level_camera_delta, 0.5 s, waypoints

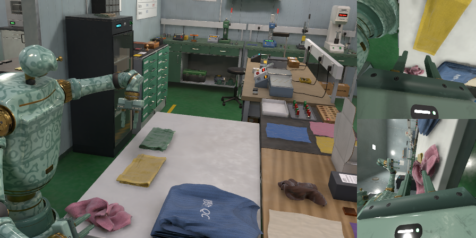R -264 724 972, 44 5 90, 33 92 -21, 29. L -199 579 1500, -6 96 -28, 98 1 -20, 45. Base. Camera 1599, 2 34 94, 100 -5 0

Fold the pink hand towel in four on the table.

R501505503501495495500 L497498496499500500500 B500500500
